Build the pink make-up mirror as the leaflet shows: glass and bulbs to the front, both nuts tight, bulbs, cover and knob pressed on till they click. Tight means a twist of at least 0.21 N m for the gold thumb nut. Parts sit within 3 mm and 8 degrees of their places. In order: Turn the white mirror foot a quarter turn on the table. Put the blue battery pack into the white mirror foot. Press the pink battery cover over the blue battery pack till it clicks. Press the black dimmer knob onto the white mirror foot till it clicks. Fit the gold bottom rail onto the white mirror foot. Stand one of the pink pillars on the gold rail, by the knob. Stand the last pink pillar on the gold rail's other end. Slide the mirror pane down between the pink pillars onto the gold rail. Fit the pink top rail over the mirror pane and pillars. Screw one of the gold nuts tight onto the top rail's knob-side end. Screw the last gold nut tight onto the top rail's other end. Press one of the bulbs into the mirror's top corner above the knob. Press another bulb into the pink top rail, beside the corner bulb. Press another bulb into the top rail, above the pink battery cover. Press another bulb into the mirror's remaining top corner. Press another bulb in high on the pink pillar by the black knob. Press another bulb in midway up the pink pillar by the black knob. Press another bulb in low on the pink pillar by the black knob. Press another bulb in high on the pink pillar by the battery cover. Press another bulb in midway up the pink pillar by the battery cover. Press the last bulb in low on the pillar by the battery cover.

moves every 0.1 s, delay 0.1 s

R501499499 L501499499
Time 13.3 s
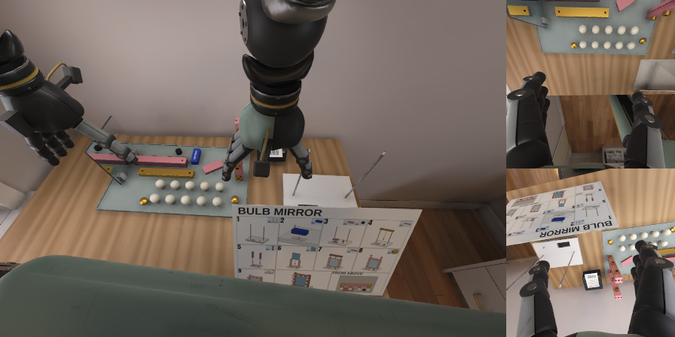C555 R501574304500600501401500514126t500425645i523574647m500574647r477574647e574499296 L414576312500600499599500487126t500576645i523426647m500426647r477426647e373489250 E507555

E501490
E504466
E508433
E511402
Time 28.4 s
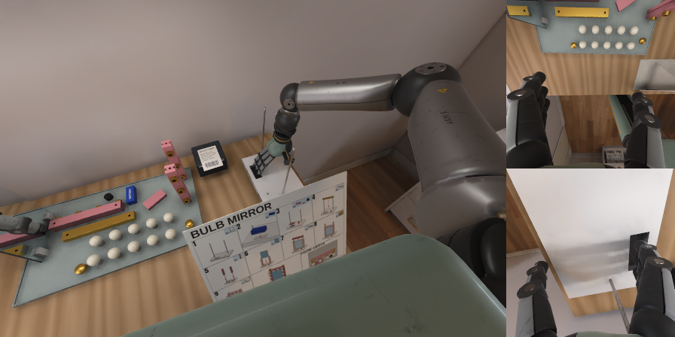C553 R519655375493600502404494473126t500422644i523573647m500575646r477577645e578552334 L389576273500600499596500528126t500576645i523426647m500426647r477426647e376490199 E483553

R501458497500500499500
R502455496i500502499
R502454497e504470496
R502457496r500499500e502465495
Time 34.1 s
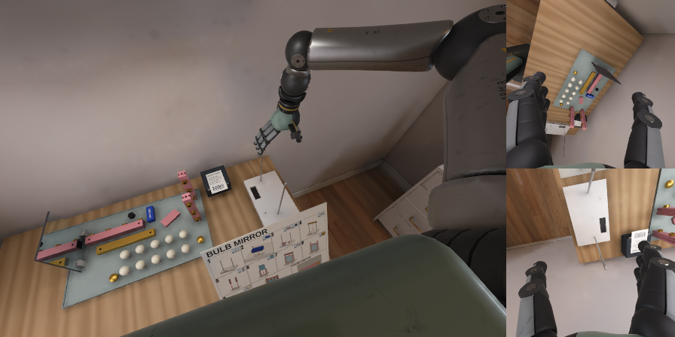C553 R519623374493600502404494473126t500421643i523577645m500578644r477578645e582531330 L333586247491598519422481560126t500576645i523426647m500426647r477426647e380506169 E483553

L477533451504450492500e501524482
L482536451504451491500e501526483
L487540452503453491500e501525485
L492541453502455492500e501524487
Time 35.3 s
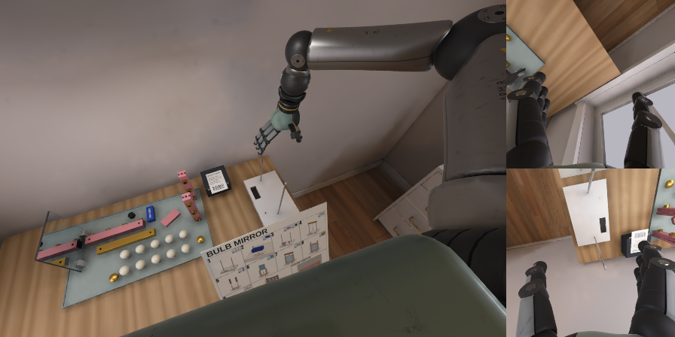C553 R520623374493600502404494473126t500421643i523577645m500578644r477578645e582531331 L323636194496600507467506406126t500576645i523426647m500426647r477426647e383535152 E483553

L509518486498485497500
L507513490499489498500
L506508493499493499500
L504503496
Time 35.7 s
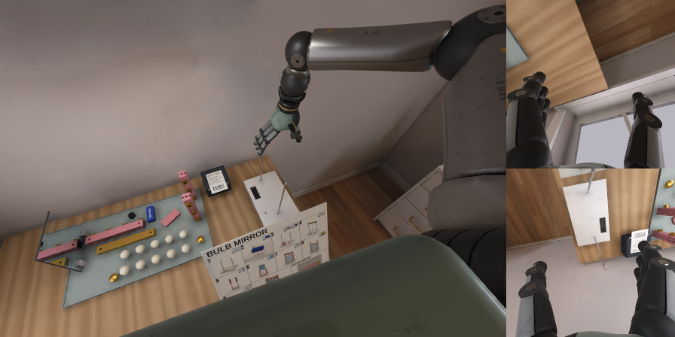C553 R519624374493600502404494473126t500421643i523577645m500578644r477578645e582531331 L326645188500600505490505401126t500576645i523426647m500426647r477426647e383540151 E483553

L502500499500499500500
hold
hold
L501499499
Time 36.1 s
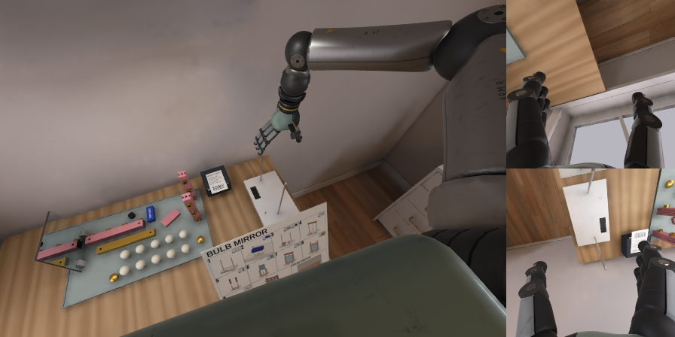C553 R519624374494600502404494473126t500421643i523577645m500578644r477578645e581531331 L326646187500600504493504400126t500576645i523426647m500426647r477426647e383540151 E483553

hold
L502498498
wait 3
E506500
E525500
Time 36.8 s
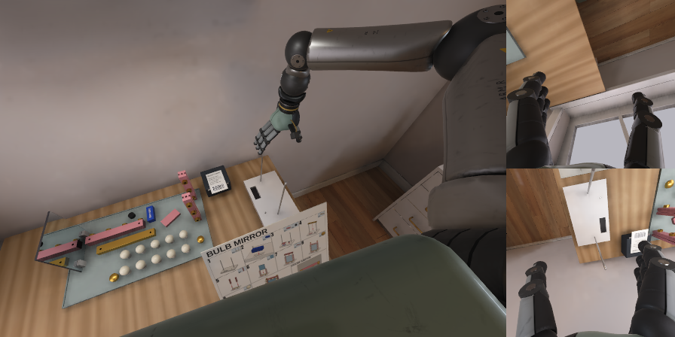C553 R519623374493600503404494473126t500421643i523577645m500578644r477578645e581531331 L327645187500600504493504400126t500576645i523426647m500426647r477426647e383540151 E483553

E555500
E588500
E617500
L502499499 E637500
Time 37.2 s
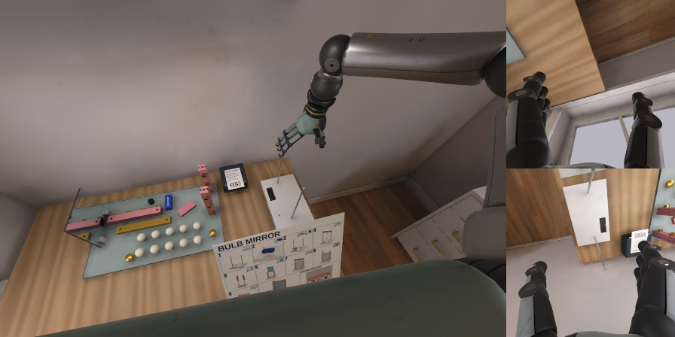C553 R546623366494600504401494492126t500421643i523577645m500578644r477578645e599531312 L321645220501600504474504403126t500576645i523426647m500426647r477426647e370540173 E494553

E645500
E641500
E625500
E597500
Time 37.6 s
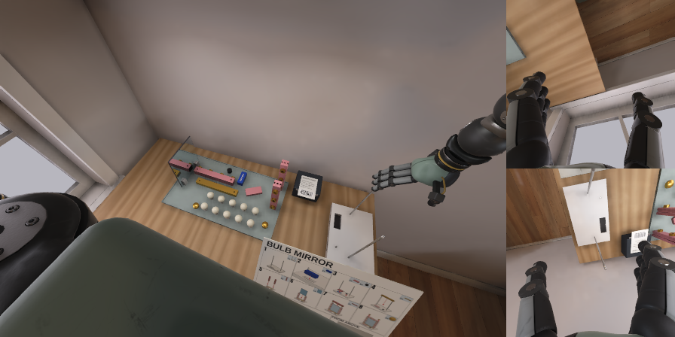C553 R619623303498600507417494556126t500421643i523577645m500578644r477578645e626531228 L352645330503600502419504441126t500576645i523426647m500426647r477426647e360540263 E533553

E562500
hold
hold
hold
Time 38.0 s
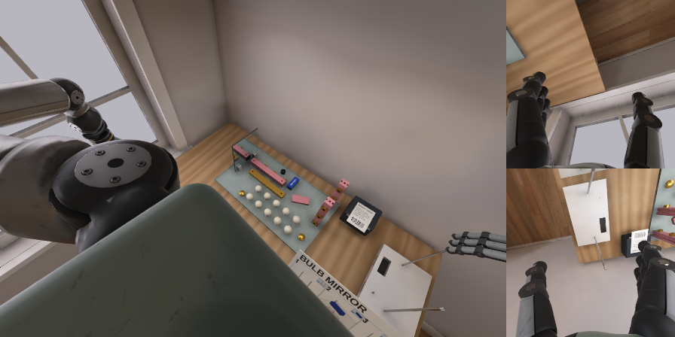C553 R633623267500600507435494576126t500421643i523577645m500578644r477578645e620531193 L382645363504600501407504464126t500576645i523426647m500426647r477426647e373540297 E548553

hold
hold
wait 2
B500500497
B498500490
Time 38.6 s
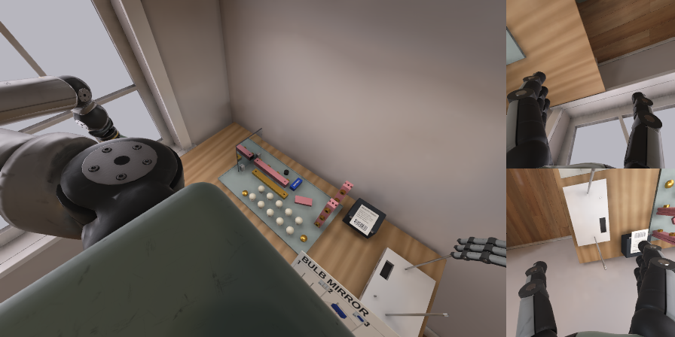C553 R633623265500600507436494577126t500421643i523577645m500578644r477578645e619531191 L384645365504600501406504465126t500576645i523426647m500426647r477426647e374540298 E549553

B497500482
B495500473
B494500464
B493500456
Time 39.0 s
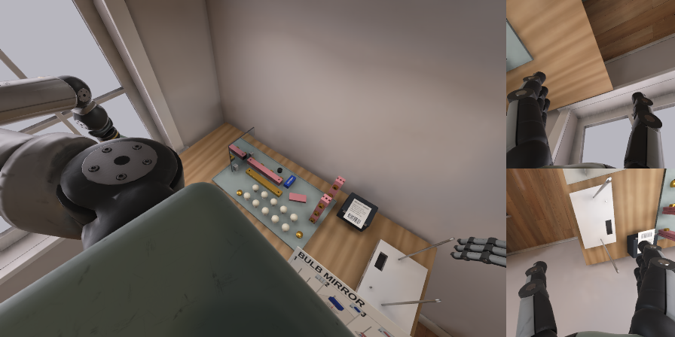C553 R633623265500600507436495577126t500421643i523577645m500578644r477578645e619531191 L384645365504600501406504465126t500576645i523426647m500426647r477426647e374540298 E549553

B492500450
B490500442
B489500437
B489501430
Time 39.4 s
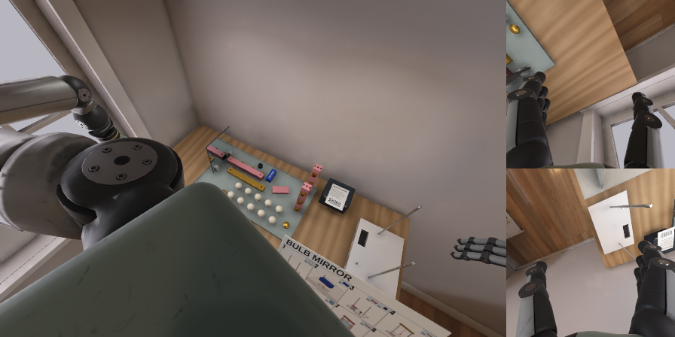C553 R633624265500600507436494577126t500421643i523577645m500578644r477578645e620531195 L384645365504600501406504465126t500576645i523426647m500426647r477426647e372540296 E549553

B488501426
B487500424
B487500420
B487501420
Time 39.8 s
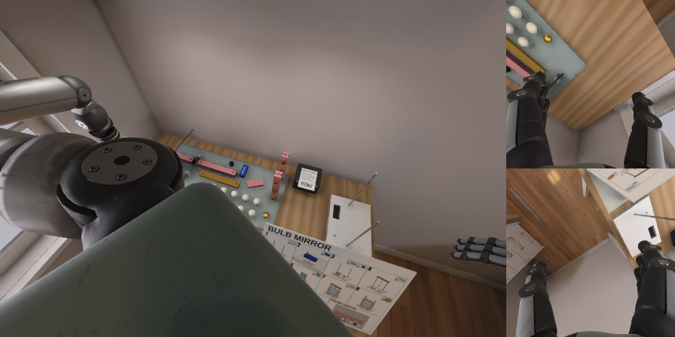C553 R633623265500600507436494577126t500421643i523577645m500578644r477578645e621531195 L384646365504600501406504465126t500576645i523426647m500426647r477426647e372540295 E549553

B487501419
B487501419
B487501420
B487500423
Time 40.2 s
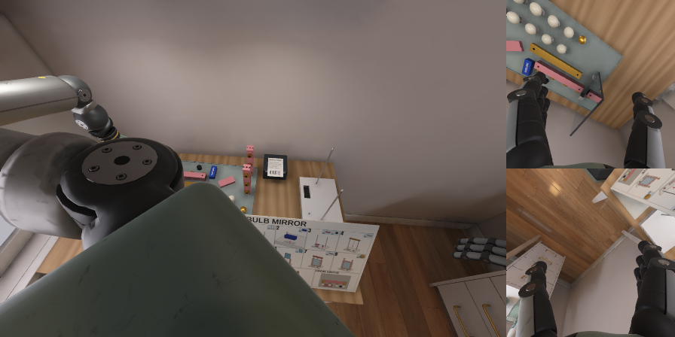C553 R633623265500600507436494577126t500421643i523577645m500578644r477578645e619531191 L384645365504600501406504465126t500576645i523426647m500426647r477426647e374540298 E549553

B488500426
B488500430
B489500435
B490500441
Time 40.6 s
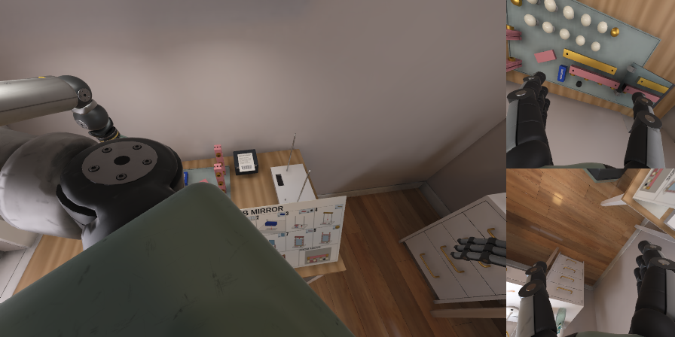C553 R633624265500600507436494577126t500421643i523577645m500578644r477578645e620531195 L384645365504600501406504465126t500576645i523426647m500426647r477426647e372540296 E549553

B492501448
B493500455
B494500463
L500499499 B495500472
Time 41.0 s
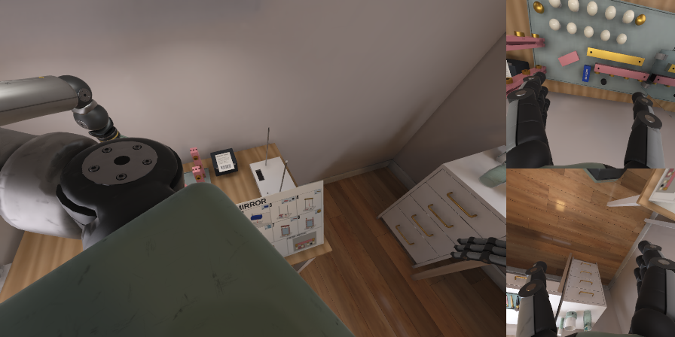C553 R633623265500600507436494577126t500421643i523577645m500578644r477578645e620531193 L384646365504600501406504465126t500576645i523426647m500426647r477426647e373540297 E549553

B497500480
B498500489
hold
hold
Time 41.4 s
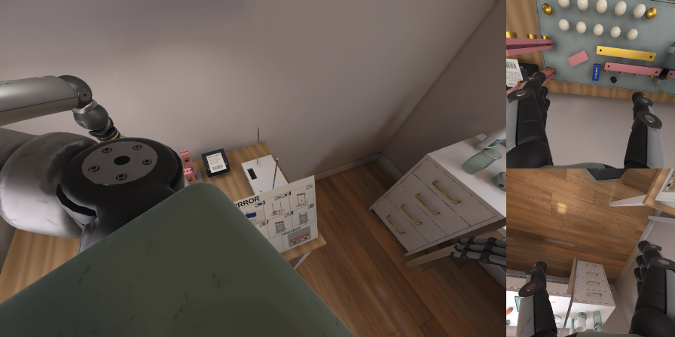C553 R633624265500600507436494577126t500421643i523577645m500578644r477578645e619531191 L384645365504600501406504465126t500576645i523426647m500426647r477426647e374540299 E549553

hold
hold
hold
R495510492500502500500 L497510500502500498500t500498500i500502500m500502500r500502500
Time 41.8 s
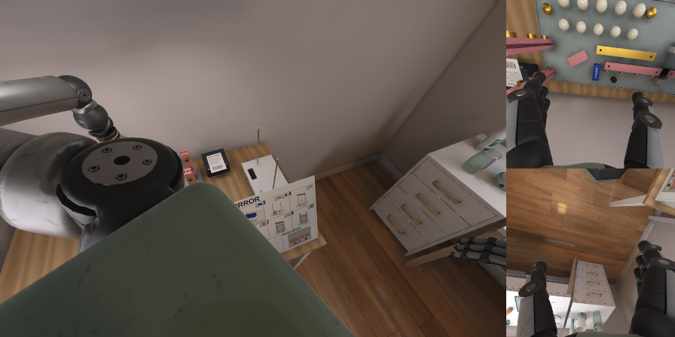C553 R633623265500600507436494577126t500421643i523577645m500578644r477578645e619531191 L384645365504600501406504465126t500576645i523426647m500426647r477426647e374540298 E549553

R490522484501505500500 L495522502504500496500t500495500i500505500m500505500r500505500
R485534477501508500500 L493535504505501494500t500492500i500508500m500508500r500508500
R481543471501510500500 L491546505506501494500t500490500i500509500m500509500r500509500
R478550468501512499500e502525476 L490553506t500490500i500510500m500510500r500510500e502531514
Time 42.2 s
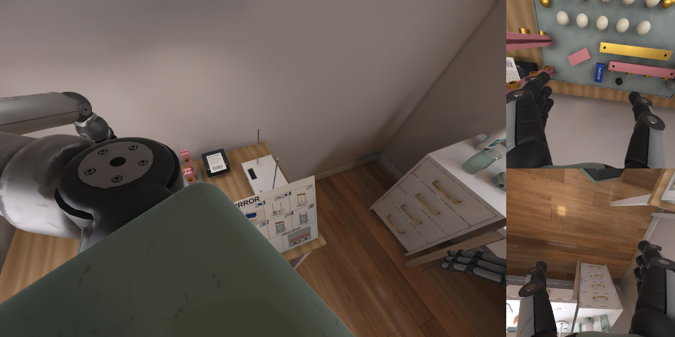C553 R629635258500600507443494582126t500421643i523577645m500578644r477578645e620536186 L382658367511599506407512466118t500569645i523433647m500433647r477433647e373545299 E549553

R477552467501513499500e501525478 L491555508501500500500t500492500i500510500m500510500r500510500e506533524
R477552467501513500500e499526480 L492552509498500503500t500493500i500511500m500511500r500511500e511530533
R477552468501513500500 L494545508496500506500t500494500i500511500m500511500r500511500e514525536
R477552468501513500500 L495533506496500506500t500494500i500511500m500511500r500511500e514519531
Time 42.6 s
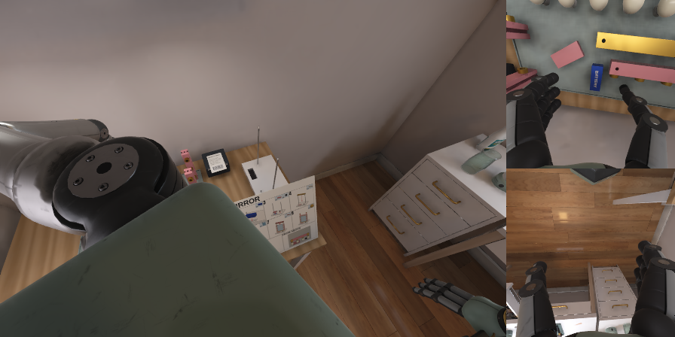C553 R619658245503600508460494591126t500421643i523577645m500578644r477578645e621548176 L379681371510599506406511467095t500559646i523446647m500446647r477446647e377558309 E549553

R477552467501513500500 L496521504497500505500t500493500i500511500m500511500r500511500e512512524
R477551467501513499500e494533483 L498509501498500503500t500492499i500511500m500511500r500511500e507506512
R477551467500514499500e493535484 Lt500491499i500511500m500511500r500511500
R476552466500514500500 Lt500490500i500512500m500512500r500512500
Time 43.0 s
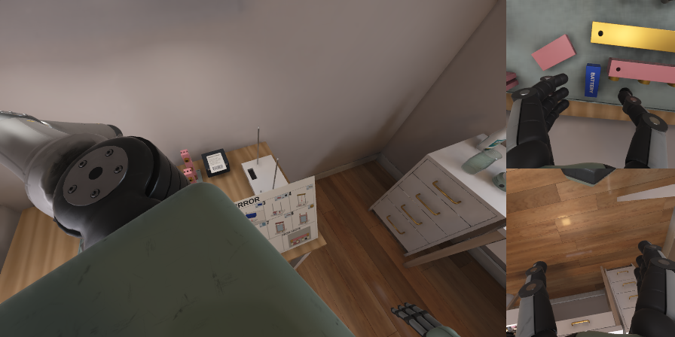C553 R607685229506600507482494598126t500421643i523577645m500578644r477578645e618565168 L377690373504600501406504466071t500551645i523461647m500461647r477461647e382564319 E549553

R477551468500514500500 Lt500490500i500511500m500511500r500511500
R477552468500515500500e488534490 Lt500490500i500505500m500505500r500505500
R476552468500515499500e486536490 Lt500490500i500504500m500504500r500504500
R475551468500515499500e486534495 L500499499t500490500
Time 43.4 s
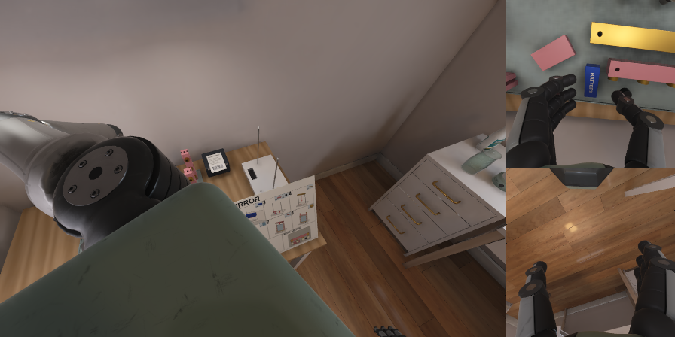C553 R596708216508600505504495600126t500421643i523577645m500578644r477578645e613580165 L377690373504600501406504466052t500540645i523470647m500470647r477470647e382564319 E549553

R475551468500515499500e486533500 Lt500499500
R476551467499515500500e484534502 Lt500493499i500505499m500505499r500505499
R475552466499516500500e481536503 Lt500498500i500500499m500500499r500500499
R474551467499516499500e478536504 Lt500495500i500499500m500499500r500499500
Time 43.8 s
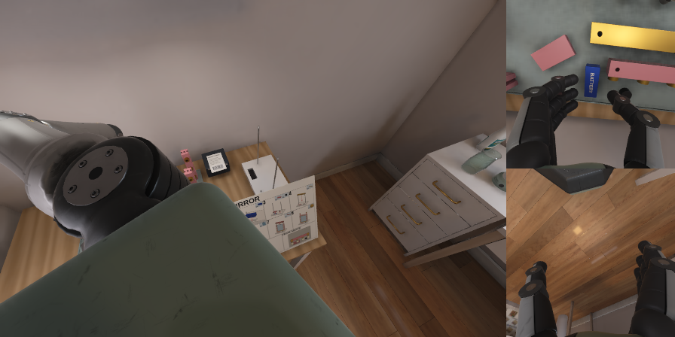C553 R587728204509600501524496597126t500421643i523577645m500578644r477578645e608591166 L377690373504600501406504466043t500534645i523474646m500474646r477474646e382564319 E549553

R474550467499516499500e475537504 Lt500495499i500501500m500501500r500501500
R474549468499516500500e471537503 Lt500489497i500505499m500505499r500505499
R474550467499516500500e466538503 Lt500498500i500499500m500499500r500499500
R474550466499516499500e461538504
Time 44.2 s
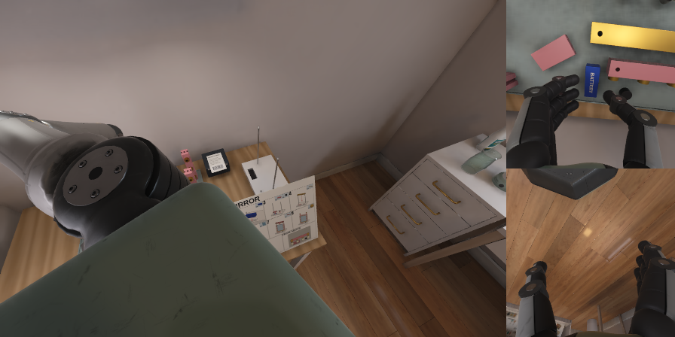C553 R576750190510599497547498588126t500421643i523577645m500578644r477578645e597607168 L377690373504600501406504466034t500527644i523475646m500475646r477475646e382564319 E549553

R473550466498516499500e455538505
R474546468498516499500e451536506
R476542471498515499500e449532507
R482532477499511500500e455525508
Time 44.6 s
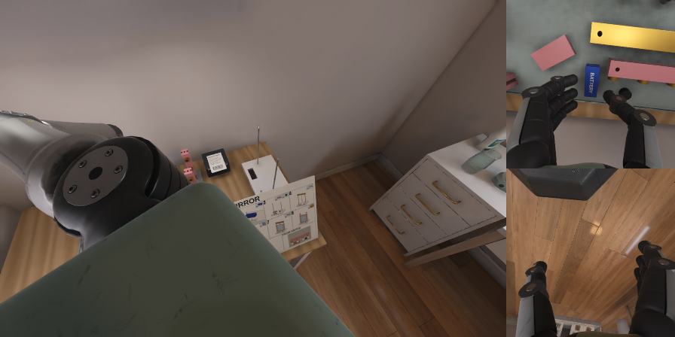C553 R564771176510599492567499574126t500421643i523577645m500578644r477578645e578624170 L377690373504600501406504466039t500529645i523472646m500472646r477472646e382564319 E549553

R489520484499507500500
R496510492
hold
hold
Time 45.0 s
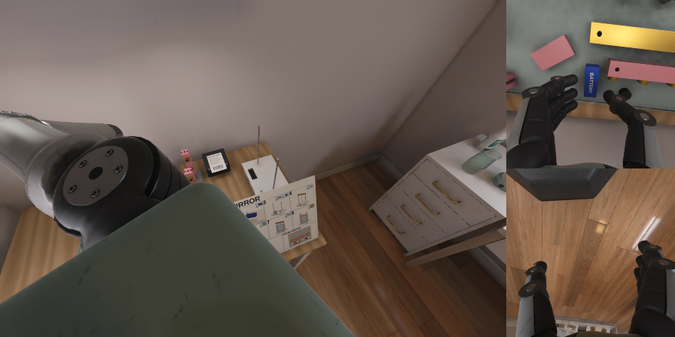C553 R560779170509599490574500568126t500421643i523577645m500578644r477578645e563632174 L378690373504600501406504466039t500529645i523472646m500472646r477472646e382564319 E549553

hold
hold
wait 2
L501499500
hold
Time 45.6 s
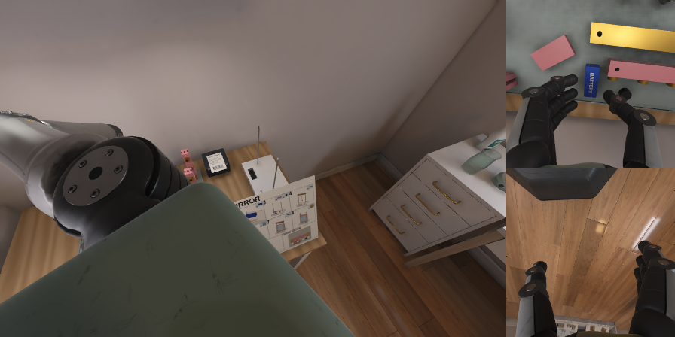C553 R560779171509599490573500568126t500421643i523577645m500578644r477578645e563632174 L377690373504600501406504466039t500529645i523472646m500472646r477472646e382564319 E549553

hold
R500500499
hold
L500503500e500511495
L499511500e501532487
L499519500e506545485
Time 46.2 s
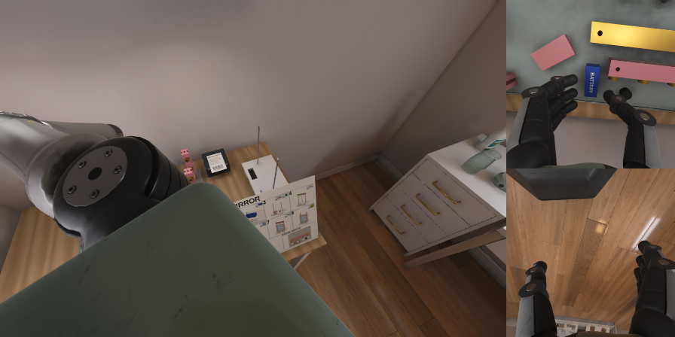C553 R560779171509599490573500568126t500421643i523577645m500578644r477578645e563632173 L377690373504600501406504466039t500529645i523472646m500472646r477472646e382566318 E549553

L500522498e510544490
L501522498e512537494
L502515498e509526498
L502506499
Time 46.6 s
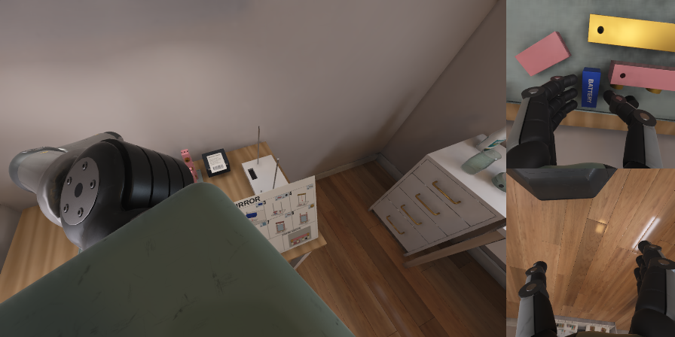C553 R560779171509599490573500568126t500421643i523577645m500578644r477578645e563632174 L377700374505600501406505467039t500529645i523472646m500472646r477472646e386584313 E549553

L500500499
hold
hold
Lt500496500i500503500m500503500r500503500
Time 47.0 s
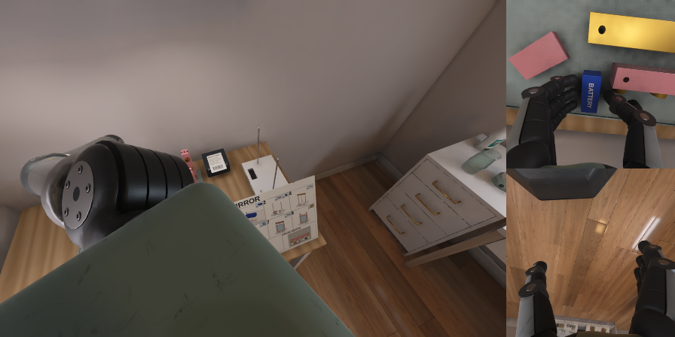C553 R560779171509599490573500568126t500421643i523577645m500578644r477578645e563632174 L377701373504600502406505467039t500529645i523472646m500472646r477472646e387587313 E549553

Lt500493500i500507500m500507500r500507500
Lt500493500i500510500m500510500r500510500
Li500504500m500505500r500505500
Lt500495500i500505500m500505500r500505500
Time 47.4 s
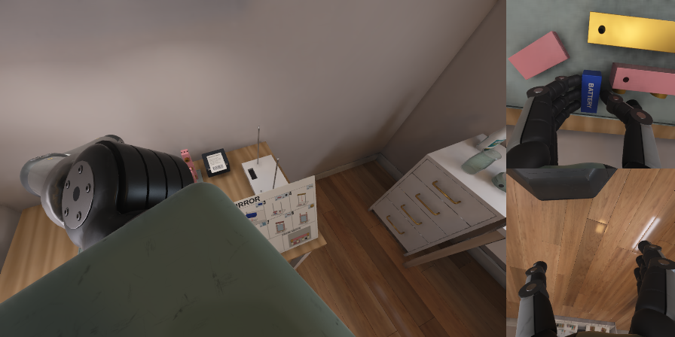C553 R560779171509599490573500568126t500421643i523577645m500578644r477578645e563632174 L377701373504600502406505467026t500523645i523479647m500479647r477479647e387587313 E549553

Lt500494498i500502499m500502499r500502499
Lt500484494i500508497m500507497r500508497
Lt500476489i500512496m500512496r500512496
L501491499e497499497
L501479499499499500500i500512496m500512496r500512496e496499491
L500473499t500479491r500513496e495500489
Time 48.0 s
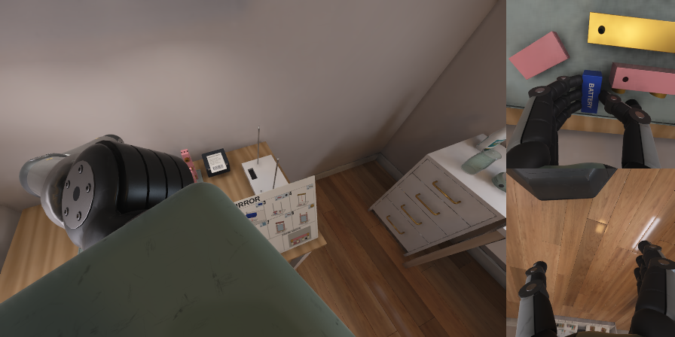C553 R560779170509599490573500568126t500421643i523577645m500578644r477578645e563632173 L378700373504600501406504467022t500520644i523480646m500480646r477480646e386586312 E549553

L500474499i500513496m500513496e495497490
L500482499
L501491500
hold
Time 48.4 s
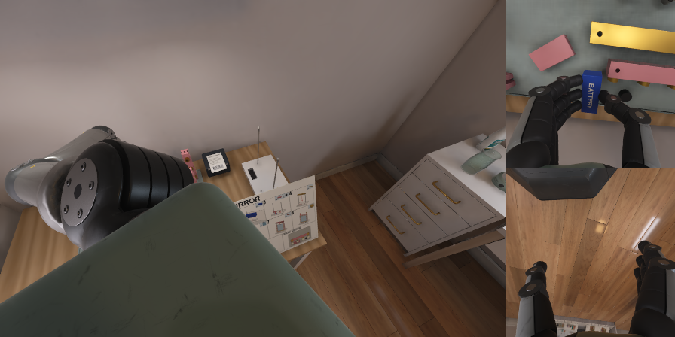C553 R560779171509599490573500568126t500421643i523577645m500578644r477578645e563632174 L377690373504600501406504466022t500520644i523480646m500480646r477480646e384585308 E549553

hold
hold
hold
L506487500
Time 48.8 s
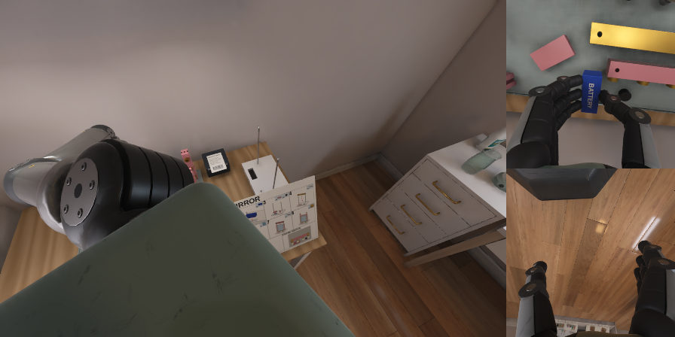C553 R560779171509599490573500568126t500421643i523577645m500578644r477578645e563632174 L377690373504600501406504466022t500520644i523480646m500480646r477480646e384585308 E549553

L513473502
L520458503e490479494
L527449504501500499500e486463498
L534445504e487452504
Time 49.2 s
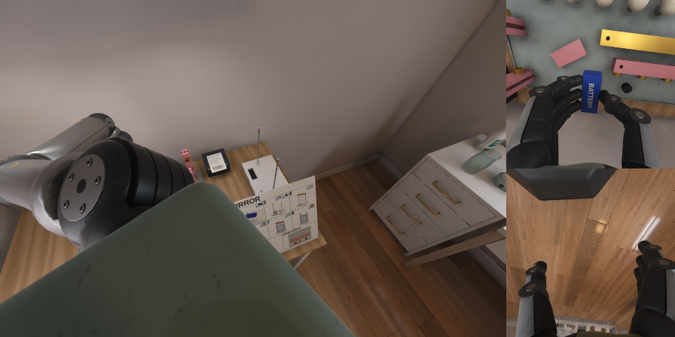C553 R560779170509599490573500568126t500421643i523577645m500578644r477578645e563632174 L384677374504600501406504466022t500520644i523480646m500480646r477480646e381580306 E549553

L540445504e492450511
L545450505e497451514
L549455506e502455519
L556462506e508460524
